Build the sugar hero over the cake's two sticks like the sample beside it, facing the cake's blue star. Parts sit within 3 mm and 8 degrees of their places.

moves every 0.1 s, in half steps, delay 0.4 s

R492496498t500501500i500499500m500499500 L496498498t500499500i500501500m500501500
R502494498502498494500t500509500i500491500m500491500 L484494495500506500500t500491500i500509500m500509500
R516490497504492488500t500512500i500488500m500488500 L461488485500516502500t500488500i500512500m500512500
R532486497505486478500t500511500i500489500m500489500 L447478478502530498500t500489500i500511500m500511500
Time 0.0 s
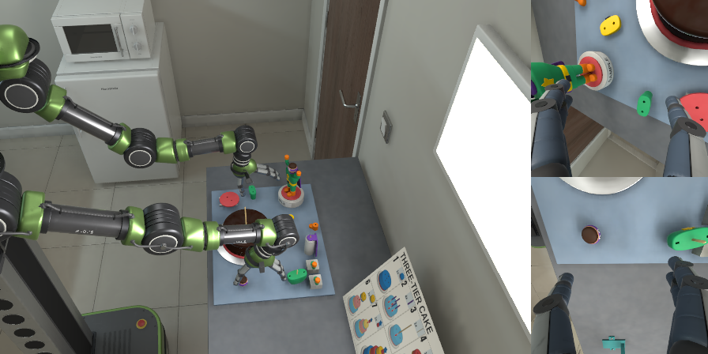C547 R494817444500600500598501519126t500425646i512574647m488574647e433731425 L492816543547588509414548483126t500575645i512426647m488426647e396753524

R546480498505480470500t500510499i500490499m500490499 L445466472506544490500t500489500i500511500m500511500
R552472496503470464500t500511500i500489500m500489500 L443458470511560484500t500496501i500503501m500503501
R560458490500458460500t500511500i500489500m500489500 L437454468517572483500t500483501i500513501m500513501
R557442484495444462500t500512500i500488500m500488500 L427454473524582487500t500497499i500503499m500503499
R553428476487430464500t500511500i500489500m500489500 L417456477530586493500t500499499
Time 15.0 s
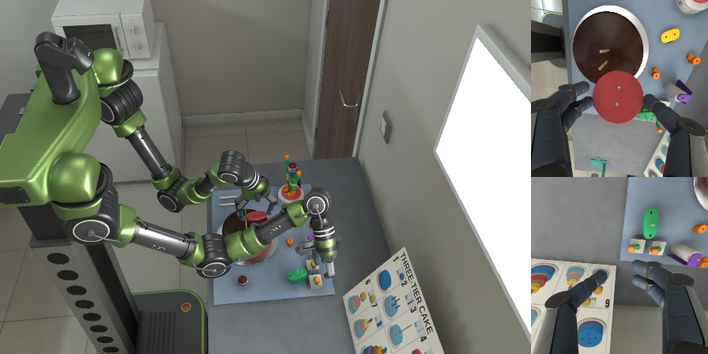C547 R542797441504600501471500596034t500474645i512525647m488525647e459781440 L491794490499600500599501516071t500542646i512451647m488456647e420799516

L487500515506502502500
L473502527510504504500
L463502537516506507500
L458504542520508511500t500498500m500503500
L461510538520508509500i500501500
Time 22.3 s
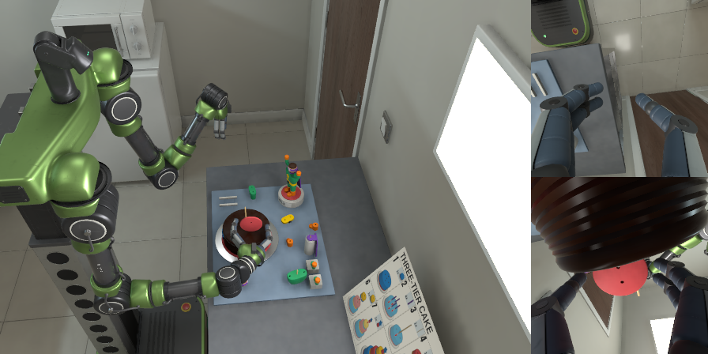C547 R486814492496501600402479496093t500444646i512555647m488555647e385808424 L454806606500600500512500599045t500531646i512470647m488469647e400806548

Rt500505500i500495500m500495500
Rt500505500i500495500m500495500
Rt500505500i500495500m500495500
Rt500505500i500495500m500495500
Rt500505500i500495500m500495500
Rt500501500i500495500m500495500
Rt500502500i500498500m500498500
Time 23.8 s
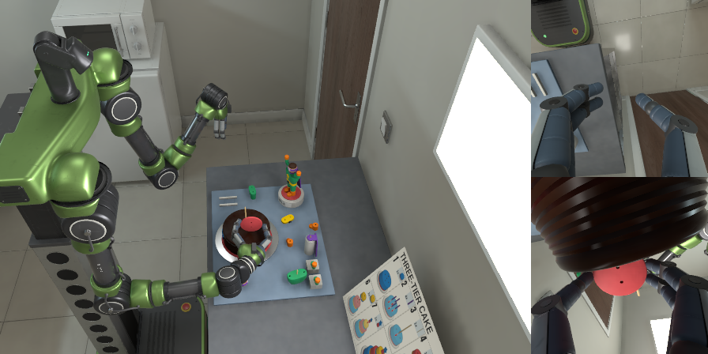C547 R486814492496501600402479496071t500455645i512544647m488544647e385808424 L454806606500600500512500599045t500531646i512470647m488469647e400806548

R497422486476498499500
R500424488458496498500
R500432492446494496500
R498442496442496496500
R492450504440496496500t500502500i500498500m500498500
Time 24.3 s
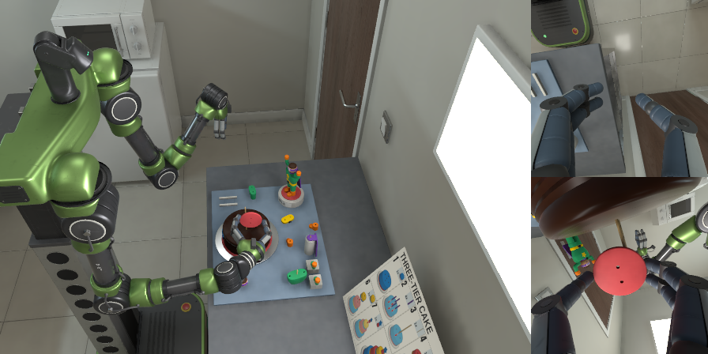C547 R486804491496506600402479497071t500456645i512544647m488544647e386808424 L454806606500600500512500599045t500531646i512470647m488469647e400806548

R489458514440496496500
R483468523440494496500
R481480531440494496500
R479488535440496494500t500503500
R479492537440496494500
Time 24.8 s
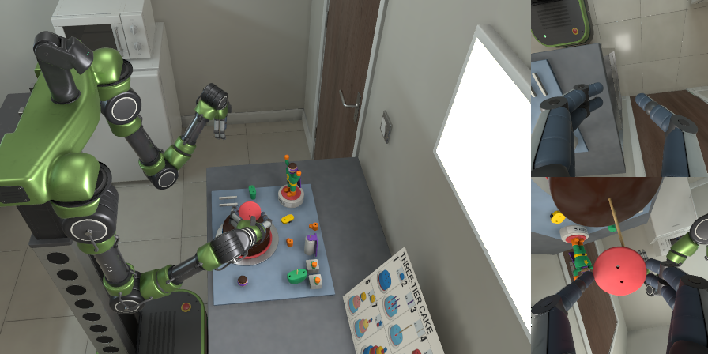C547 R485793490493547588402482502070t500456646i512543647m488543647e400808426 L454806606500600500512500599045t500531646i512470647m488469647e400806548

R479496539440494494500
R477498539440494494500
R478500541440494492500
R476500543442494492500
R474500547442496492500
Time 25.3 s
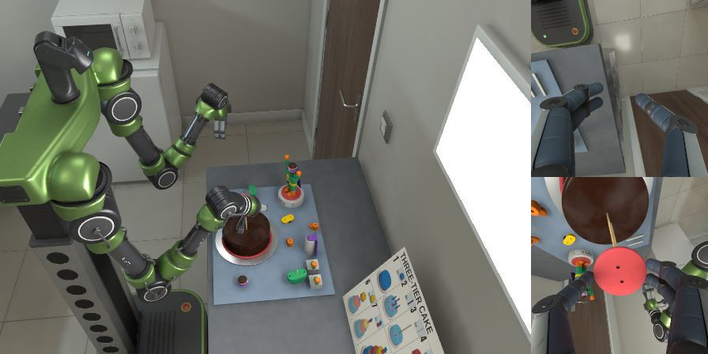C547 R481791497493581558401487506069t500457646i512543647m488543647e415805436 L454806606500600500512500599045t500531646i512470647m488469647e400806548

R472504547442496492500
R474512541450496492500
R479520531462496493500
R487518517478498495500
hold
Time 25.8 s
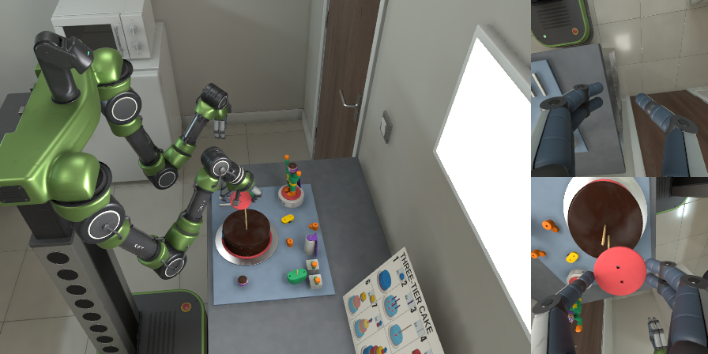C547 R477792506496598517400495506069t500457646i512543647m488543647e422799454 L454806606500600500512500599045t500531646i512470647m488469647e400806548

hold
hold
hold
R498500498
hold
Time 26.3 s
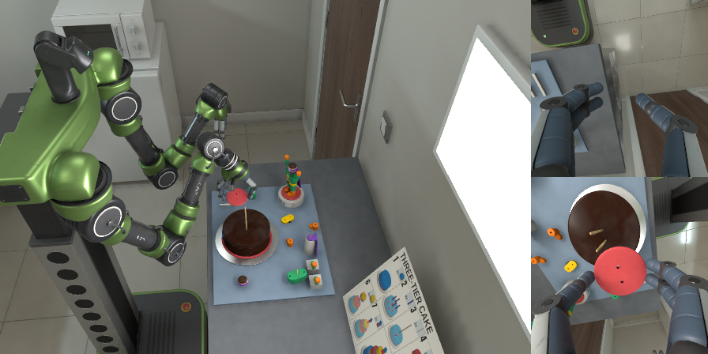C547 R474795510500600499400500504069t500457646i512543647m488543647e420798460 L454806606500600500512500599045t500531646i512470647m488469647e400806548

hold
R500500496
hold
L498498498
hold
Ri500497500m500497500
hold
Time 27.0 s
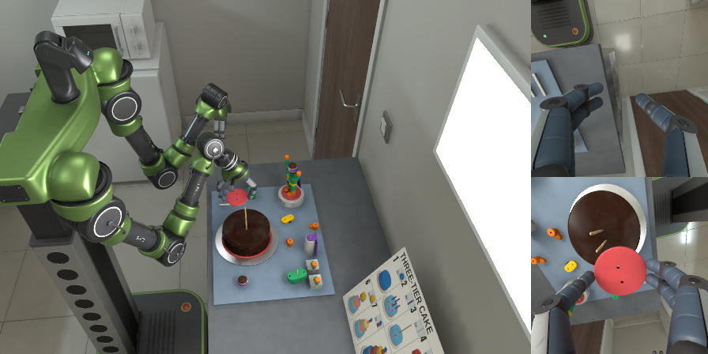C547 R474795510500600500400500504069t500457646i512543647m488543647e420798460 L454806606500600500512500599045t500531646i512470647m488469647e400806548

hold
R505498484
R517500469
R526500453
R530500447502498500500
R526502451
R521504461
R513504475
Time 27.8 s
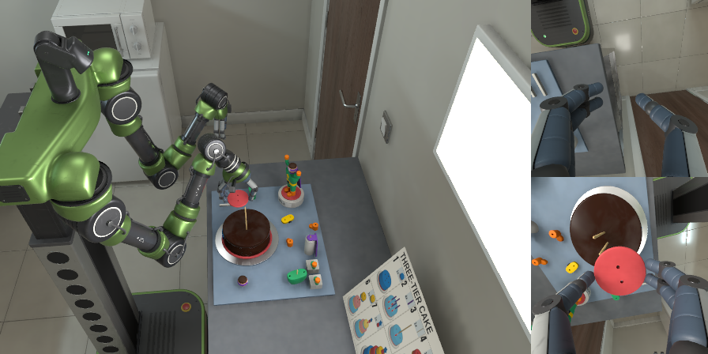C547 R476795507500600500400500504068t500457646i512542647m488542647e420799458 L454806606500600500512500599045t500531646i512470647m488469647e400806548

hold
hold
hold
R498506498
R498514498
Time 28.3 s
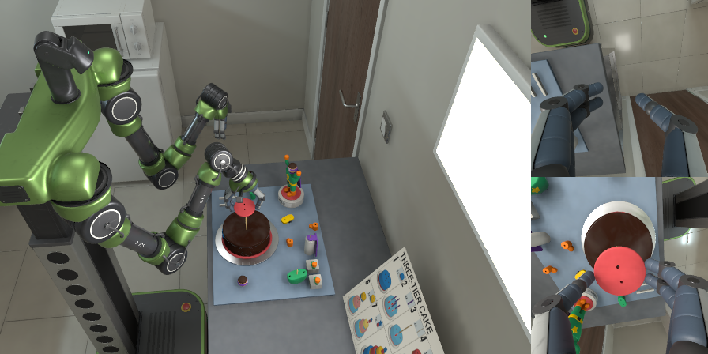C547 R481796499499600501400499504068t500457646i512542647m488542647e421800454 L454806606500600500512500599045t500531646i512470647m488469647e400806548

R498520498
R498524498
R496536496
R498548496500500498500
R498558496
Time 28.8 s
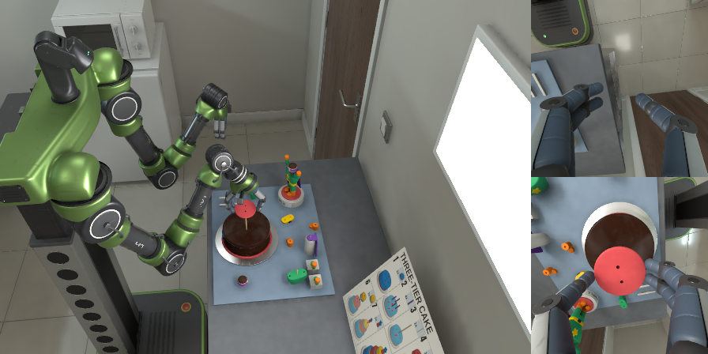C547 R481798499500600500400500503068t500457646i512542647m488542647e420800453 L454806606500600500512500599045t500531646i512470647m488469647e400806548

R498562498
R498564498
R498560498
R498550496
R498536498
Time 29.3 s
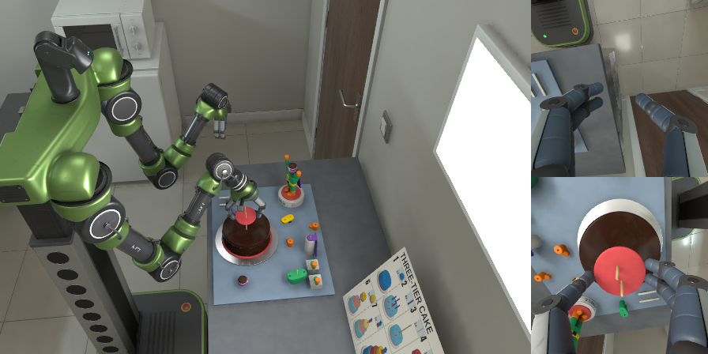C547 R481809499500600500400500503068t500457646i512542647m488542647e416803448 L454806606500600500512500599045t500531646i512470647m488469647e400806548

R498520498
R498508498
hold
hold
hold
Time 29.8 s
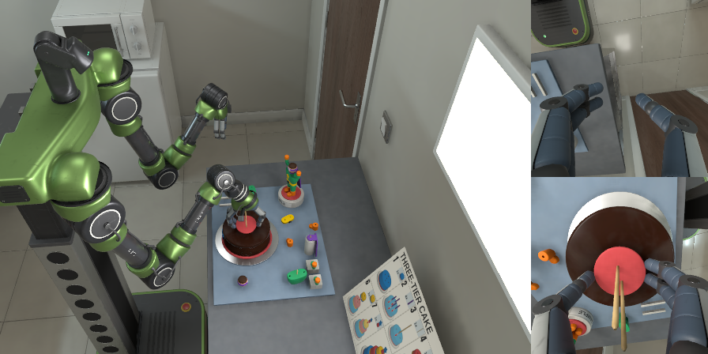C547 R481819499500600500400500504068t500457646i512542647m488542647e412805444 L454806606500600500512500599045t500531646i512470647m488469647e400806548

hold
hold
R498496498
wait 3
Ri500499500
Rt500501500m500499500
Rt500499500i500501500m500501500
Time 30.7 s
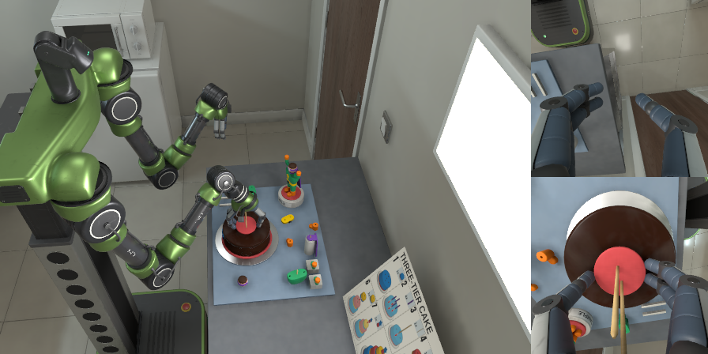C547 R481819499500600500400500503068t500457646i512542647m488542647e412805444 L454806606500600500512500599045t500531646i512470647m488469647e400806548

Rt500498500i500502500m500503500
Rt500496500i500504500m500504500
Rt500495500i500505500m500505500
Rt500491500i500509500m500509500
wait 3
R498496498
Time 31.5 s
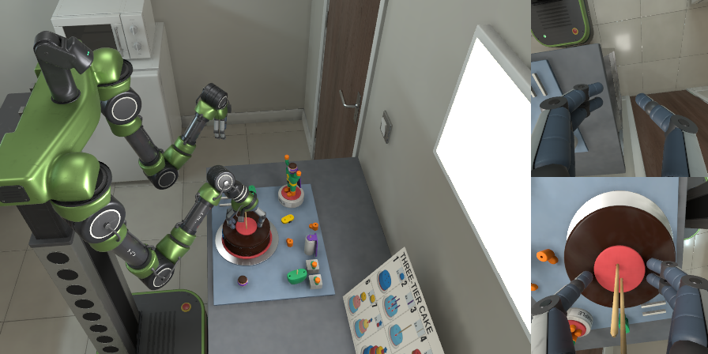C547 R481819499500600500400500503080t500451646i512548647m488548647e412805444 L454806606500600500512500599045t500531646i512470647m488469647e400806548

R498478498
R498460498
R500464498
R498480498
hold
hold
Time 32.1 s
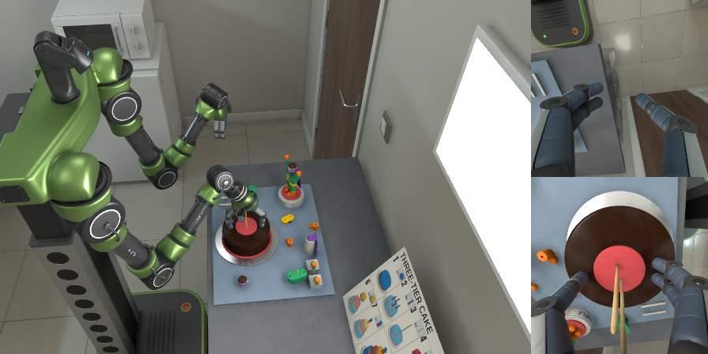C547 R481817499500600500400500504089t500446646i512552647m488553647e413804445 L454806606500600500512500599045t500531646i512470647m488469647e400806548

hold
R498476496t500504500i500496500m500496500
R500452498500502500500t500512500i500489500m500489500
R502416498500506500500i500488500m500489500
R506392500500510500500t500511500i500488500m500488500
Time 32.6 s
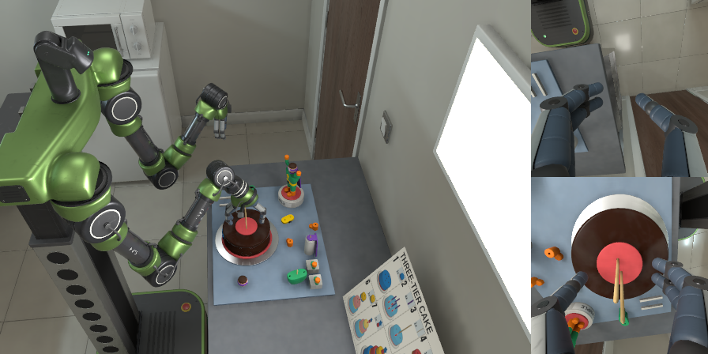C547 R481814499500600500400500503089t500446646i512552647m488553647e414804446 L454806606500600500512500599045t500531646i512470647m488469647e400806548

R530382505500516500500t500512500i500488500m500488500
R560392510500520502500t500512500i500488500m500488500
R595438516500522502500t500512500i500488500m500488500
R619490519500524500500t500502499i500498499m500498499
R629534521500526500500t500503499i500497499m500497499
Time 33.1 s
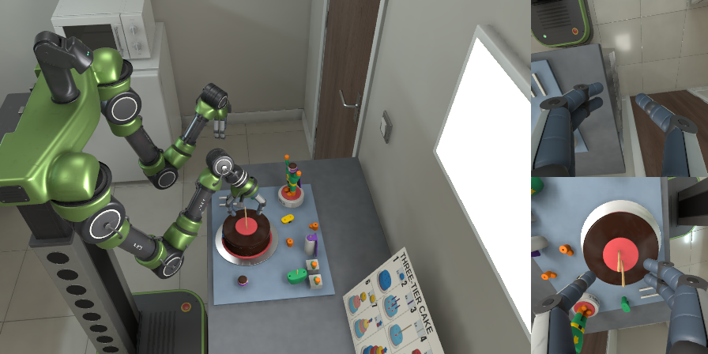C547 R483796499501600500400501509059t500461646i512537647m488538647e422799454 L454806606500600500512500599045t500531646i512470647m488469647e400806548

R629556521500526498500t500501500i500499500m500499500
R625564519500526498500t500504500i500497500m500497500
R617566520500524498500
R611562518502522498500t500502500i500497500m500497500
R603558518502520498500t500502500i500499500m500499500
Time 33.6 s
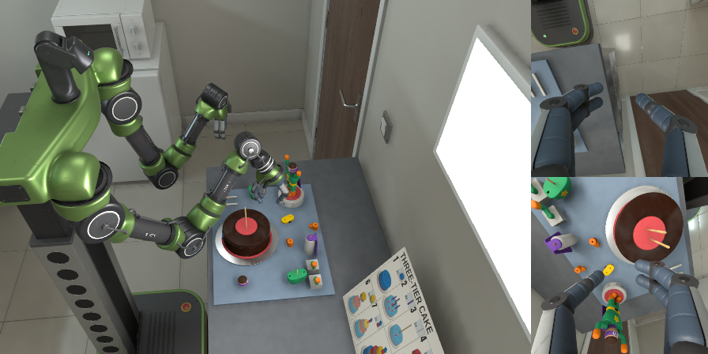C547 R507794504499600500404499527041t500471645i512528646m488529646e438789463 L454806606500600500512500599045t500531646i512470647m488469647e400806548

R595554516502518498500i500499500m500499500
R587554515502514498500
R573560513502512498500t500499500m500499500
R558570510502512498500
R538576507m500499500
